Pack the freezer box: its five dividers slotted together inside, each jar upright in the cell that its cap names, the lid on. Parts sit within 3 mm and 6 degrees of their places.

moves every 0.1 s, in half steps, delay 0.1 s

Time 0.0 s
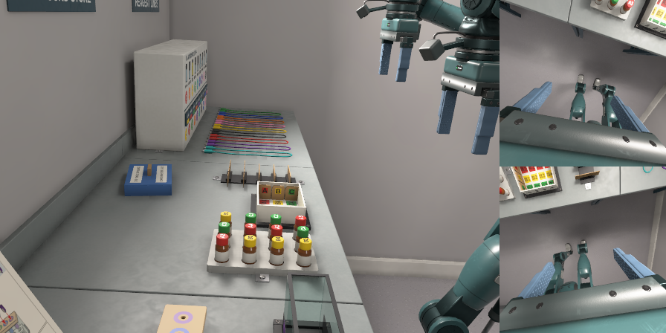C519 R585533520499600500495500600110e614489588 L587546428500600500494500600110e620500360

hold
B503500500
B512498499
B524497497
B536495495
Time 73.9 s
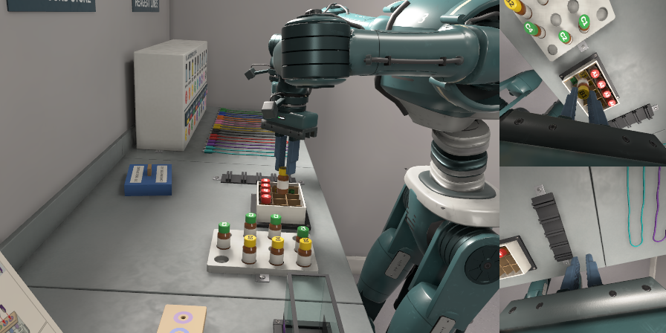C519 R522575552500600500502500600014e564504613 L522579474500600500429500570019e522512400

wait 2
L500514500
L500530500
L500542500500502500500e498516507
L498546501
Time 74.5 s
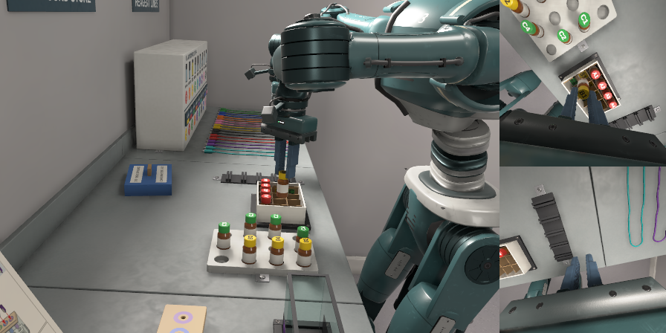C519 R522575552500600500502500600014e564504613 L522582474500600500429500570019e522514400

L500546500
L500542500
L500534500
L500522500
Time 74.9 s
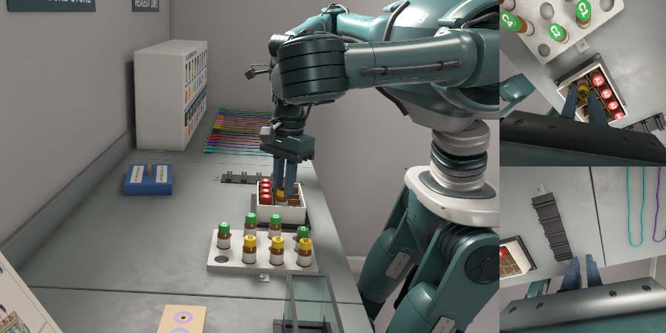C519 R522575552500600500502500600014e564504613 L521593474500600500429500571019e522520401

L502512499
hold
hold
L500500500498500501510
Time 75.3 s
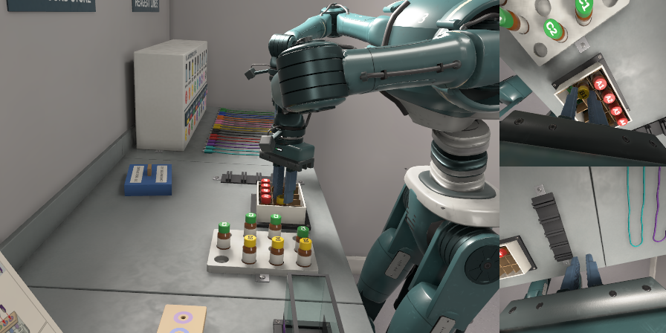C519 R522575552500600500502500600014e564504613 L522595474500600500429500571019e522520401

hold
L498500501500500500500
hold
L499496498
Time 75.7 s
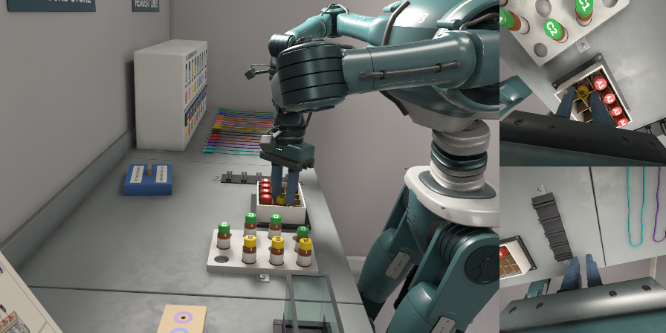C519 R522575552500600500502500600014e564504613 L522595474499600500429500571029e522520402

L501478497
L501462491500500500504
L507464457
L512478418
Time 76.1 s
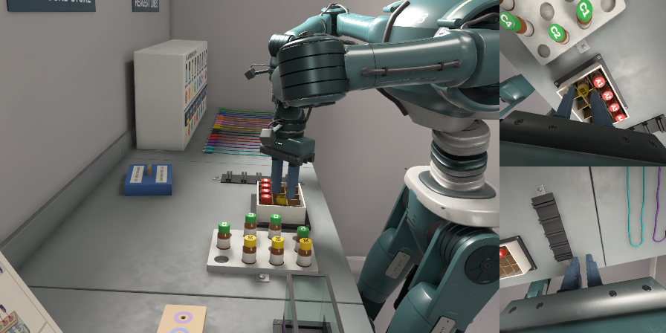C519 R522575552500600500502500600014e564504613 L522590472499600500430500571029e523517397

L517490397
L516496391
L516498391499500498500e577484400
L517500393e585486410
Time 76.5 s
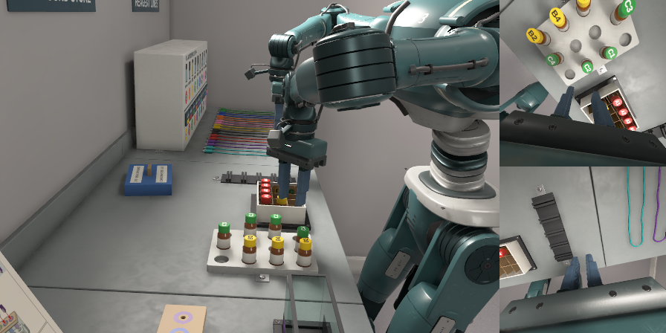C519 R522575552500600500502500600014e564504613 L525587449499600500429499571033e538514375

L517500399e591490418
L515502409
L509506434
L505508462
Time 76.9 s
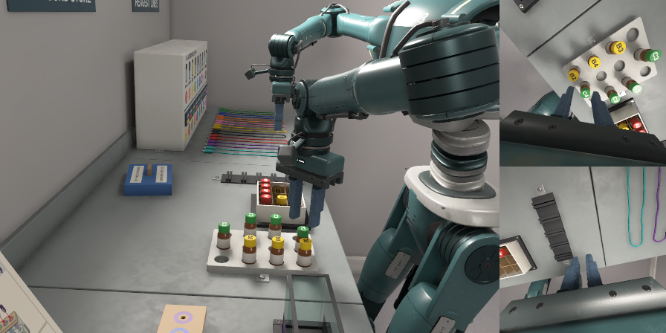C519 R522575552500600500502500600014e564504613 L528587430500600500429500571033e553513362

L503508484
R500500500
hold
hold
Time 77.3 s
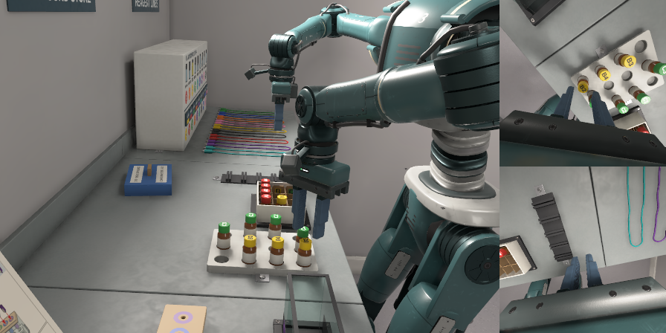C519 R522575552500600500502500600014e564504613 L529589425500600500430500571033e558513359

hold
L500514500
L500526500
L500528500
L500520500
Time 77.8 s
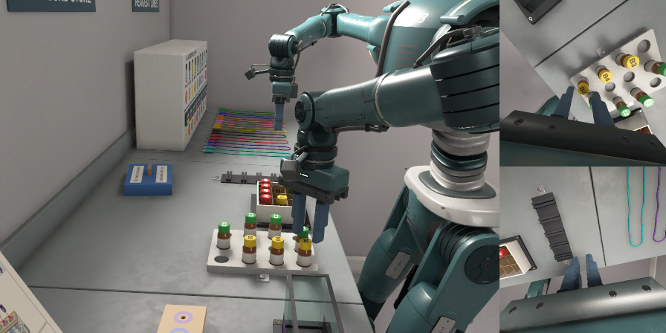C519 R522575552500600500502500600014e564504613 L529592425500600500429500571033e557515360

L500510500
hold
hold
L500500500502500499466
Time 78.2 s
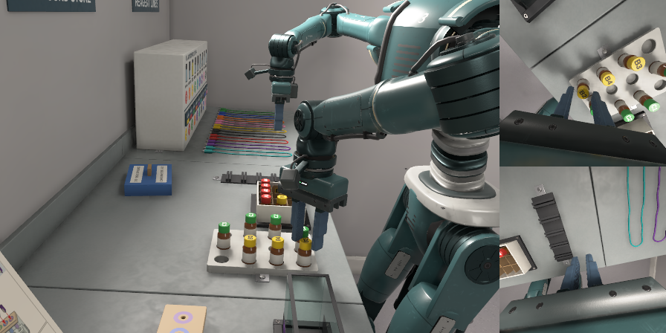C519 R522575552500600500502500600014e564504613 L529594425500600500429500571033e556515360

hold
hold
hold
hold
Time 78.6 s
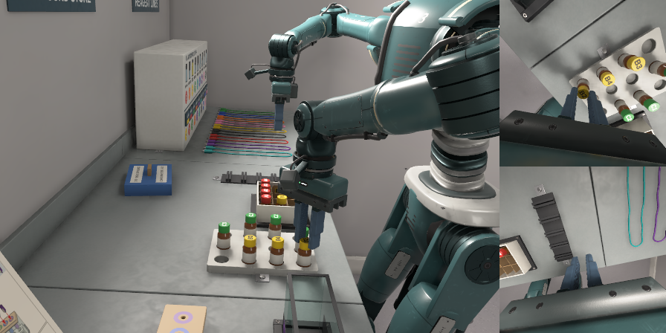C519 R522575552500600500502500600014e564504613 L529594425501600500429500571019e557515360

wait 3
L500482500
L501460502
L499434503
L497422510
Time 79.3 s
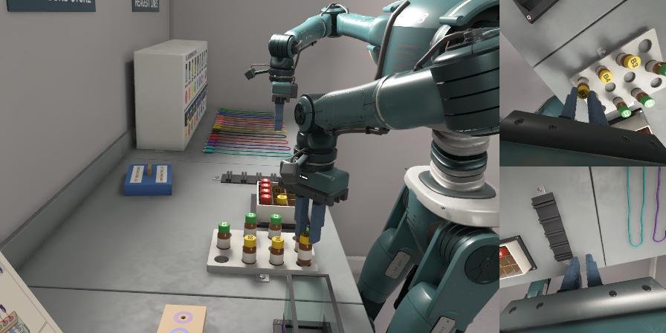C519 R522575552500600500502500600014e564504613 L529590425500600501429500571019e558514359

L493440543e460474524
L489468579498500501500e416476554
L486490597
L487500601
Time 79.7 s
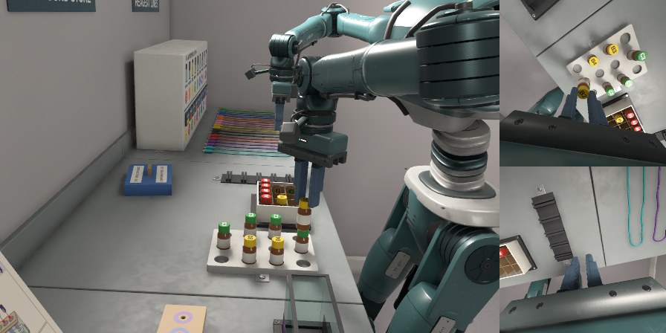C519 R522575552500600500502500600014e564504613 L527577437500600499429500571019e544508369

L489504600
L486504604
L486504604e433502600
L487502601e446498593
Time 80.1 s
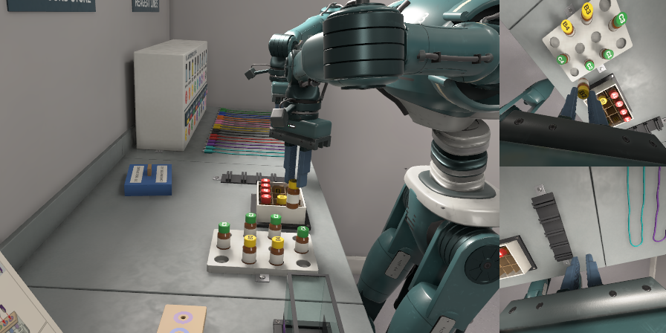C519 R522575552500600500502500600014e563504613 L524578460500600499429501571019e527509389

L488502592
L490504581501500502500
L492502557
L494500534
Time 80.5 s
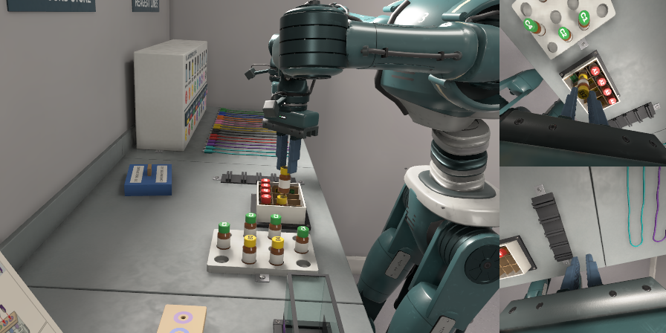C519 R522575552500600500502500600014e563504613 L522579477500600499429500571019e520510404

L497500516
hold
hold
hold
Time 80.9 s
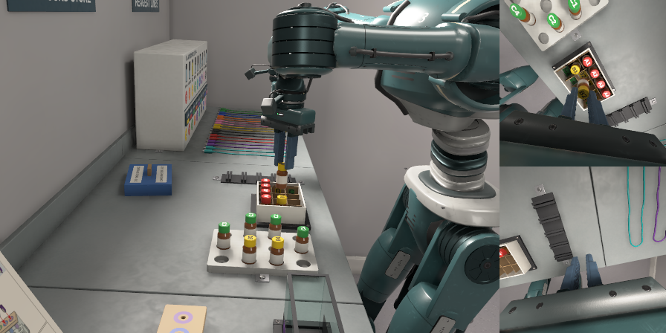C519 R522575552500600500502500600014e564504613 L522579482500600500429500571019e519510409

hold
L499514498
L499530498502500499500
L499542498
L499546498
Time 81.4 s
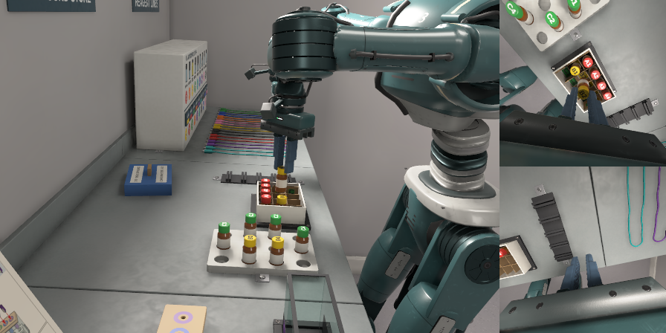C519 R522575552500600500502500600014e564504613 L521583482500600501429499571019e519514408

L500546500
L500542500
L500534500
L500522500
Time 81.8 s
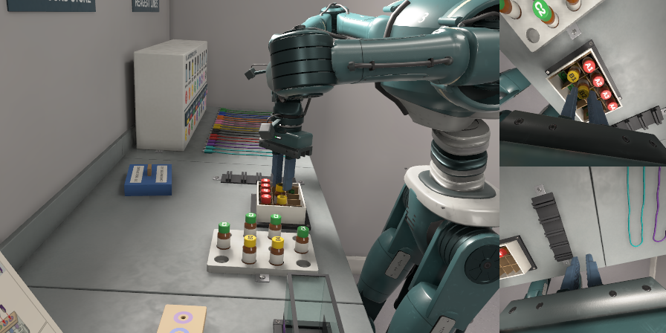C519 R522575552500600500502500600014e564504613 L521593482500600501429500571019e519519409

L502510499
L500504500
L500502500
hold
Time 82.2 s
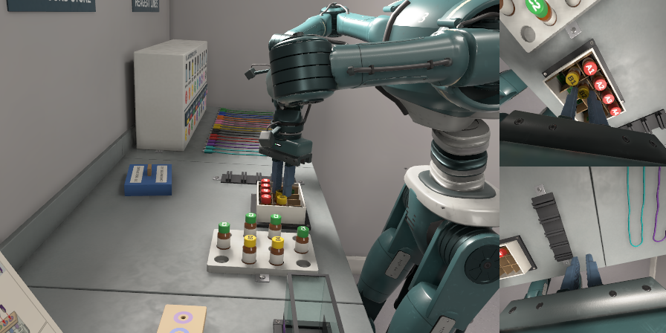C519 R522575552500600500502500600014e564504613 L521595482500600501429499571019e519519409

hold
hold
L500502500500500500510
hold
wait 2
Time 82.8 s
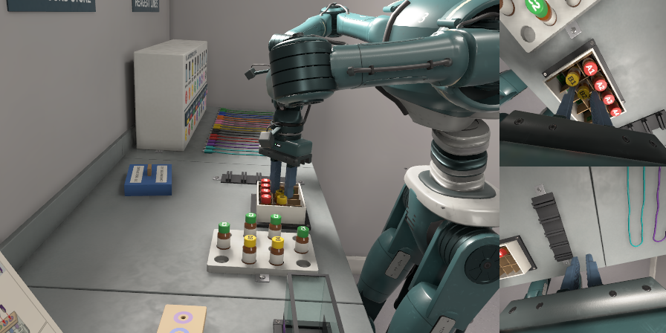C519 R522575552500600500502500600014e564504613 L521595482500600501429500571029e519520409

L500488500
L500470500
L493462477500500500504
L482470441
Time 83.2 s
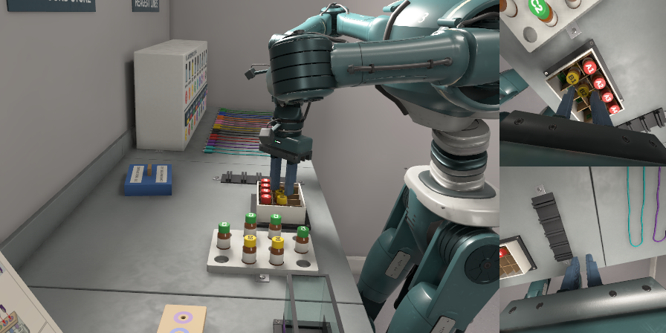C519 R522575552500600500502500600014e564504613 L521592482500600501429499571029e519518409

L473482412
L472494399
L472500397
L469500396e550486419
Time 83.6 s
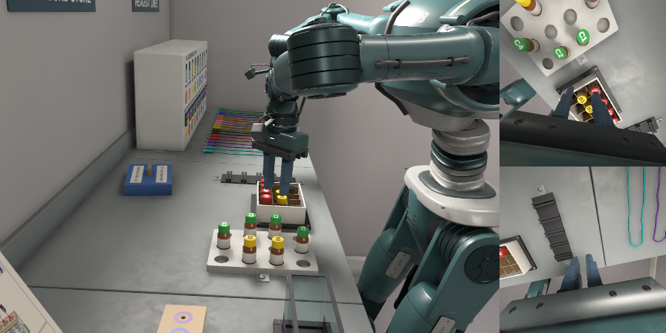C519 R522575552500600500502500600014e564504613 L516588462500600501429499571033e528514387

L470500398e553482424
L469500396
L471500400
L473500407
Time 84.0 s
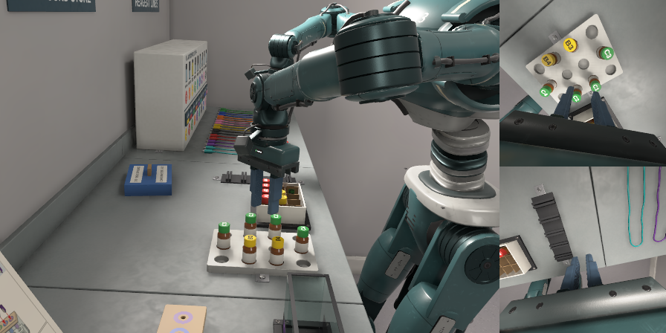C519 R522575552500600500502500600014e564504613 L510588442500600501429499571033e537512375

L479504429
L487508456
L493510477
hold
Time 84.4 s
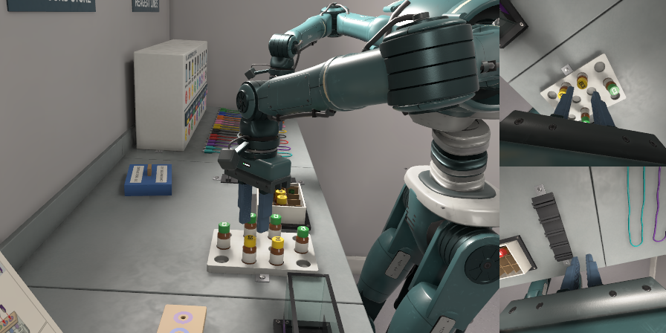C519 R522575552500600500502500600014e564504613 L505589426500600501429499571033e547512366

hold
hold
hold
hold
L498512501499502498500
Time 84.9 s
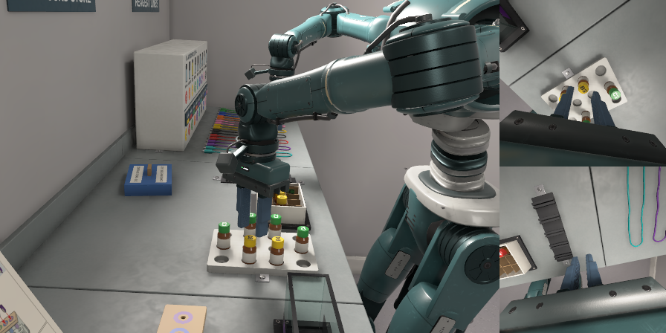C519 R522575552500600500502500600014e564504613 L505589425500600501429499571033e547512366

L499524503
L501526502
L500520500498500501500
L500510500
